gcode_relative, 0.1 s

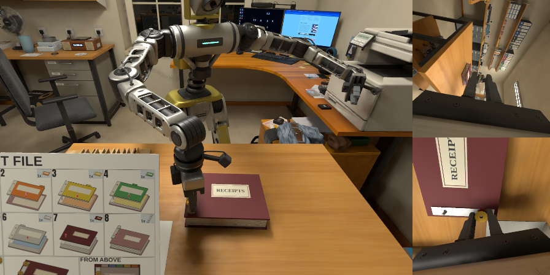R 581 -306 868, 0 0 -100, 97 -23 0, 26. L 516 417 988, 58 -80 -11, 3 -11 99, 19. Base. Camera 954 -458 1327, -74 39 -55, 46 89 1

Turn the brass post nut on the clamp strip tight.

T1 G91 G1 X0.0 Y0.0 Z0.0 A0.0 B0.0 C-10.5 S0.0
